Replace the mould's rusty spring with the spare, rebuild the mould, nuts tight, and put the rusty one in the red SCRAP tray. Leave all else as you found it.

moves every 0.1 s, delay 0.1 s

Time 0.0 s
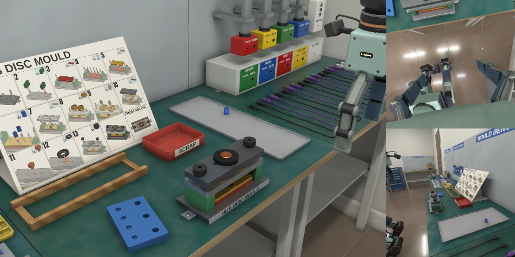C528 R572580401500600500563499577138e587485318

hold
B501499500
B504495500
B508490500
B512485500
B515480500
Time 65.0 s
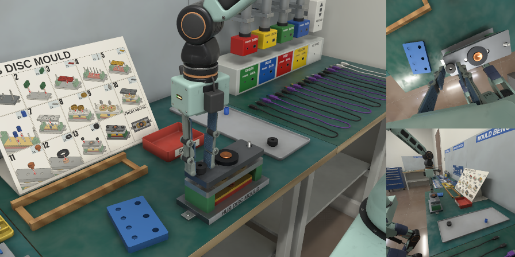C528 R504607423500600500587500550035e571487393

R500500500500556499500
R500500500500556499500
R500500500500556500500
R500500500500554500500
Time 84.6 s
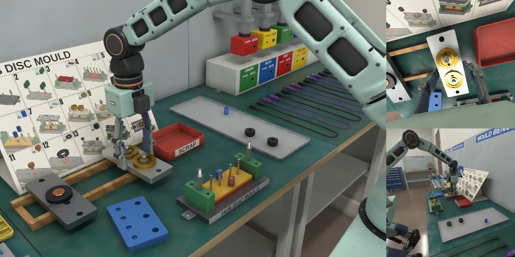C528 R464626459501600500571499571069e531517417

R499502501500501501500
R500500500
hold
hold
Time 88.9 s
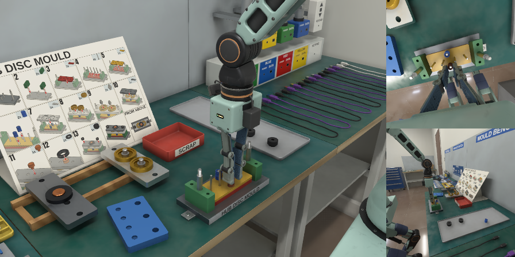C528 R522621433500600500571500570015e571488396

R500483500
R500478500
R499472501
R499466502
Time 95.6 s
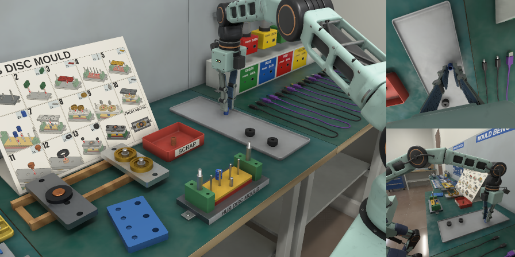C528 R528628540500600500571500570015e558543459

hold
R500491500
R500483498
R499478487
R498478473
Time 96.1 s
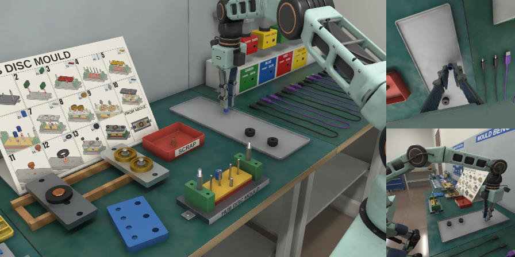C528 R528623540500600500571500570015e558538457

R498475457
R498473445
R497473439
R497476437
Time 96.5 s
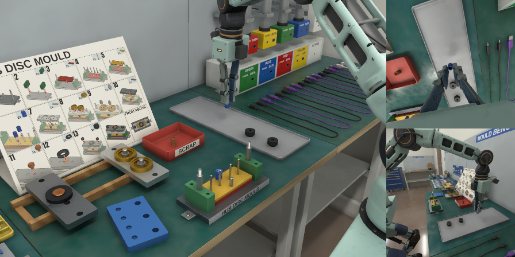C528 R527614523500600501571499570015e559518445

R497478436
R497479436
R497481436
R497483435
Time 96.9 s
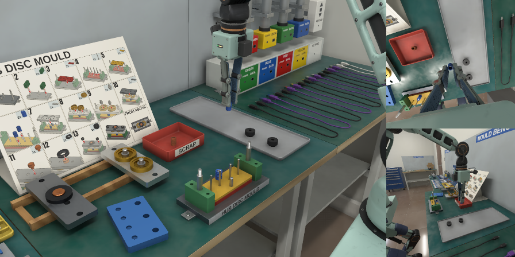C528 R526604496500600501571499570015e564499424

R497486435
R497489433
R497493433
R496498433
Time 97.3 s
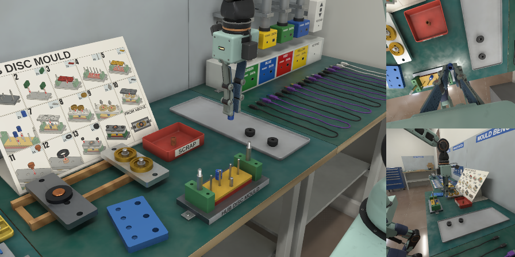C528 R525597468500600501571499570015e572489404

R496508437
R496519441
R498528456
R499532473
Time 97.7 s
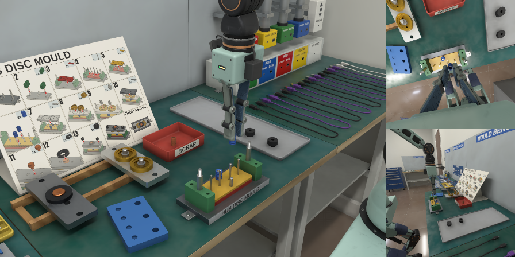C528 R523601440500600501571499570015e580485391

R499527488
R500518496
R500511499
R500506500
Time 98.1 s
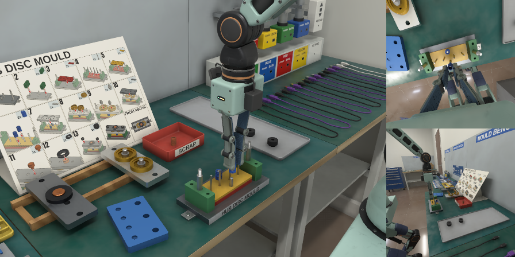C528 R523612433500600500571500570015e576486393

R500503500
hold
hold
hold
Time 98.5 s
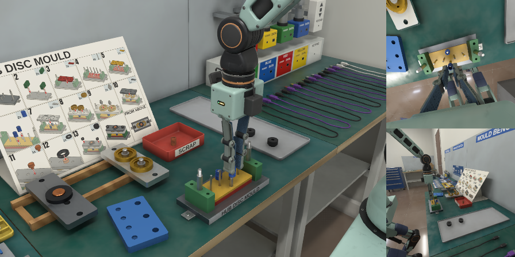C528 R523614433500600500571500570015e576486393

R500502501
R500504501
R500506500
R500508500
R500511500
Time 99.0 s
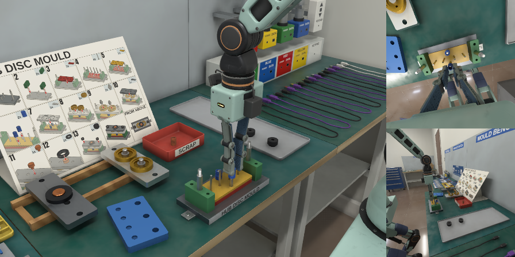C528 R523615433500600500571500570015e575486394

R500512500
R500510500
R500506500
R500503500
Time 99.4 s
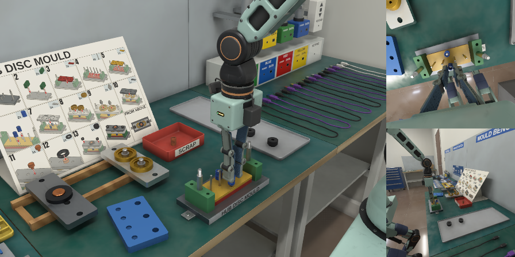C528 R522620433500600500571500570015e572487396

hold
hold
R500500500500500500511
hold
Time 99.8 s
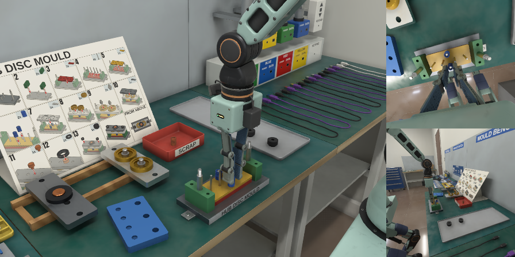C528 R522621433500600500571500570015e572488397

hold
hold
hold
hold
R500494500
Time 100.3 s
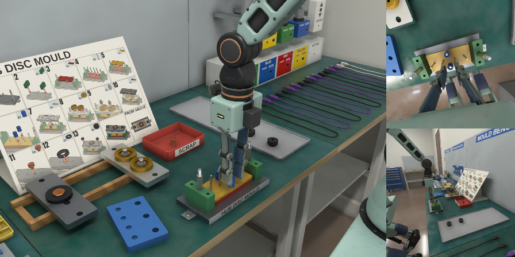C528 R523621433500600500571500570026e572488397

R500487500
R500480499
R498475500500500500540
R491473504500500500540
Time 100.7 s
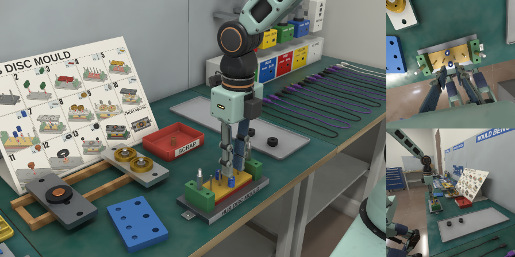C528 R522614433500600500571500570026e575487394

R480474509500500500540
R464483515499500499540
R451492521499500499539
R444500525500500500500
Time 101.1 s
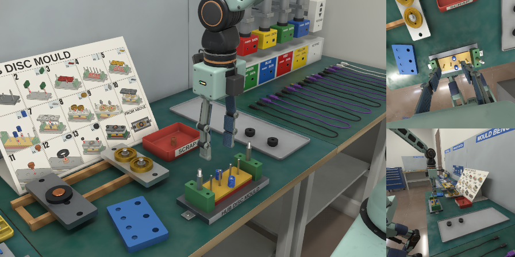C528 R508604439501600499571500570076e569488397

R441505526
R441510526
R443514525
R446517523
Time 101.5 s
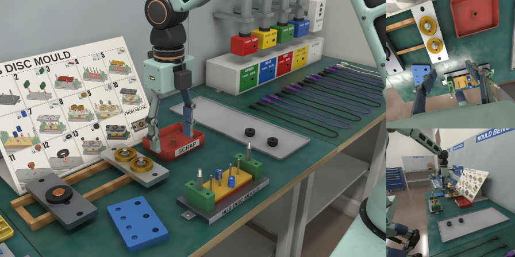C528 R486607449501600499571500570086e554496407

R451518521
R461517517
R474514512
R486510506
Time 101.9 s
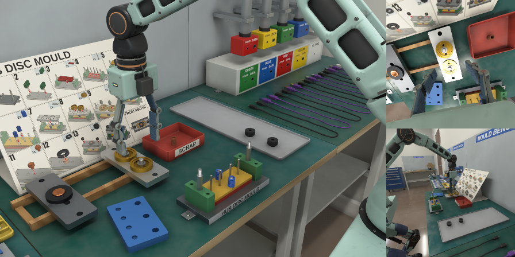C528 R466615458501600499571500570086e536512417

R492508504
R496506502
R498504501
hold
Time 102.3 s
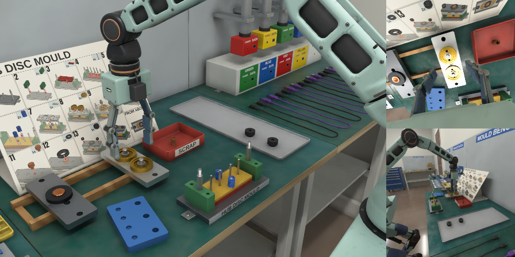C528 R464618459500600500571500570086e534515418

hold
hold
R501506500
R500513500
R500518500
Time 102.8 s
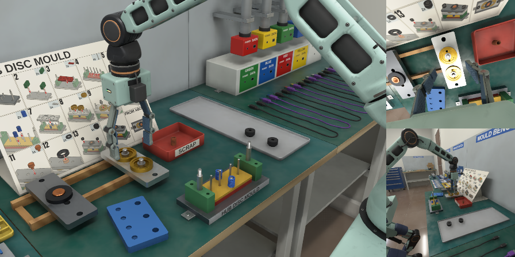C528 R464618459500600500571500570086e534515418

R500519500
R500516500
R500510500
R500504500
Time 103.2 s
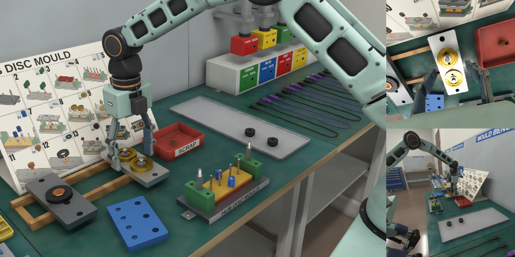C528 R464626459500600500571500570086e532518420

hold
hold
R500500500500500500473
hold
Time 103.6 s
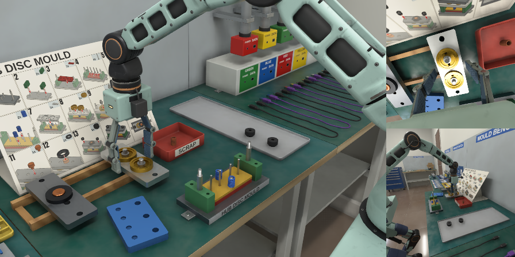C528 R464627459500600500571500570086e532518420

hold
hold
hold
hold
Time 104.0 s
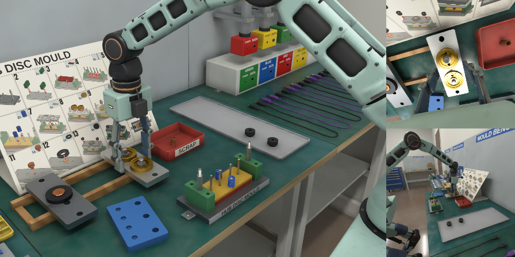C528 R464627459500600500571500570070e532518420

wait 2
R500497500
R502492499500498500500
R512481495500486500500
R525469490500473501500
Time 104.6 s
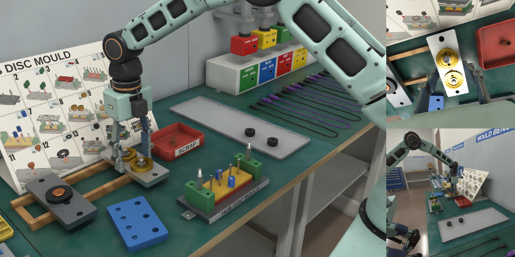C528 R465626458501600500569500573069e534515419

R539462485500464501500
R548465482500459500500
R551470480500458499500
R554474479500457499500
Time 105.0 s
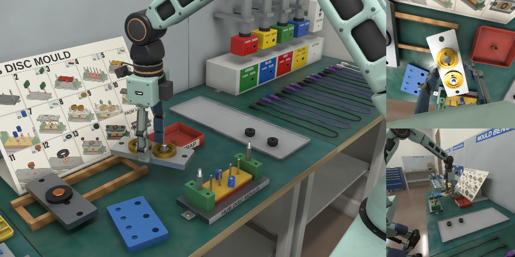C528 R479614453499600500527500596069e548503415

R554476478499457499500
R554478478499457499500
R550482480500460499500
R545486482500466499500
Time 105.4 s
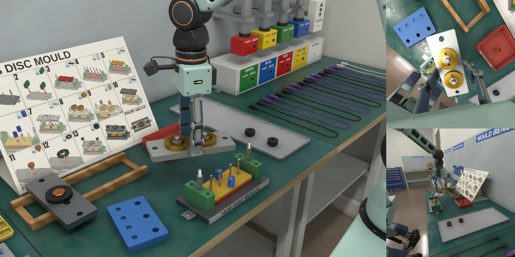C528 R502605443499600500463500593069e568490405

R533492487499477499500
R522497491499486499500
R511500495
R504501498500499500500
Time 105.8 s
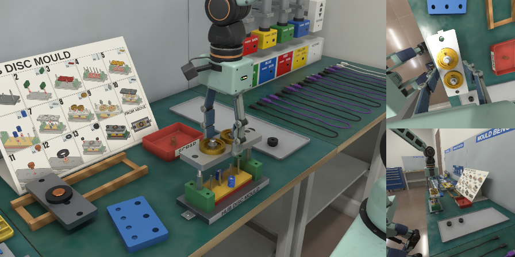C528 R518603437500600500431500572069e579486395

R501500500
R501498500
hold
hold
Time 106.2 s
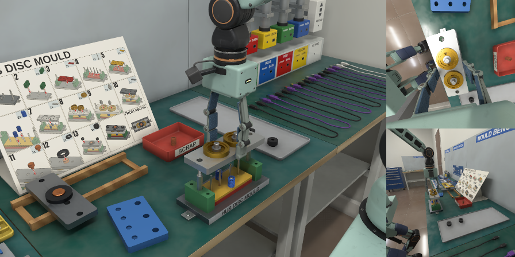C528 R519604437500600500430500572069e579486394

R500501500
R500505500
R500510500
R500513500
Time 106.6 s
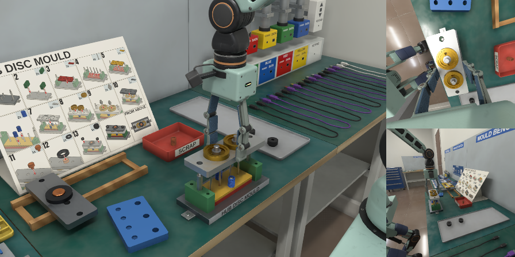C528 R519607437500600500430500572069e578486396

R501515499
R501515499
R500514500
R500512500
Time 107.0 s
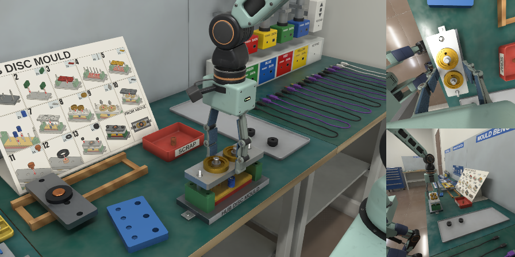C528 R519615437500600500430500572069e575488401

R500508500
R501504499
R500500500
hold
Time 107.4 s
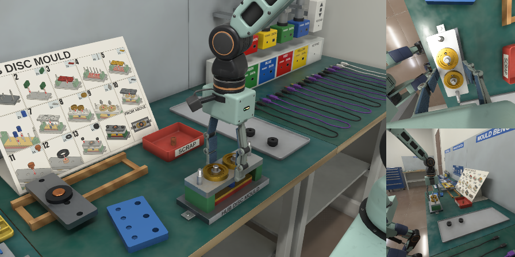C528 R519618437500600500430500572070e573488402

hold
R500502500500500500512
hold
hold
hold
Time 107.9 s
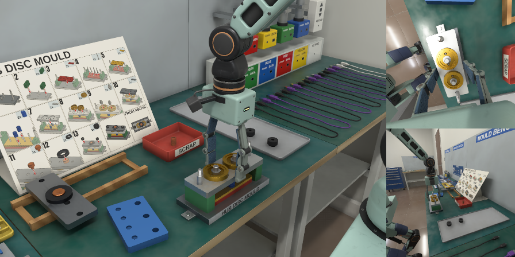C528 R518619437500600500430500572082e573489403

hold
hold
R501490500
R500479500500501500504
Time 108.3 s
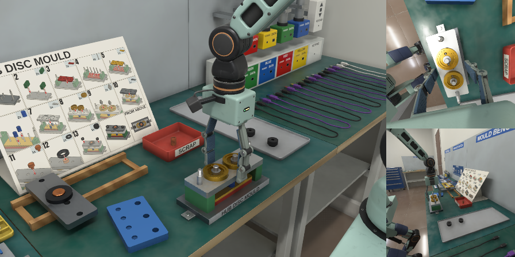C528 R519618437500600500430500572082e573489403

R494467499500509500500
R486460497500518500500
R470462495500524499500
R455470493499527499500
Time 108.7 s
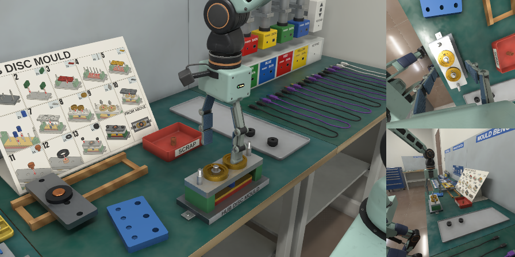C528 R512601436500600501448499586086e576487396

R442485492499528500500
R437497491500529500500
R434507490500530500500
R435512491500529500500
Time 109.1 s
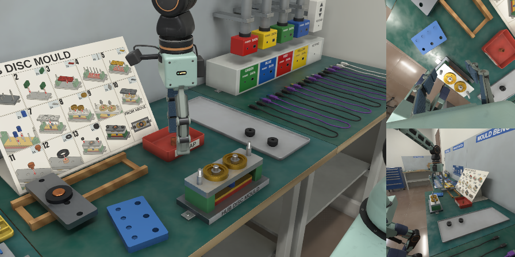C528 R490598433501600500484500599086e566490402

R435516491500530501500
R436520490500530501500
R438522490500529501500
R438524491501529501500
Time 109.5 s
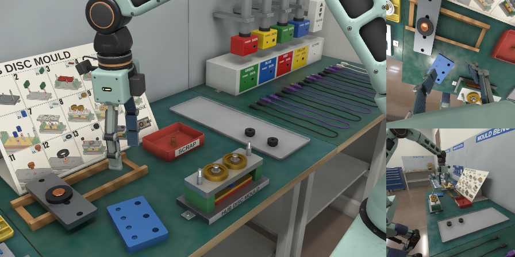C528 R459606428501600499533500594086e538506408

R439526492501529501500
R444526492501527501500
R456522494500521501500
R468517495500514502500
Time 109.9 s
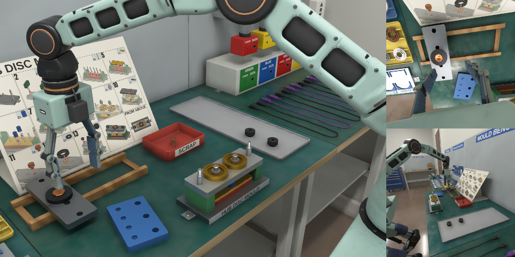C528 R437615425501600500564499576086e522522407

R480511498
R488507499
R493504500500500501500
R496503500
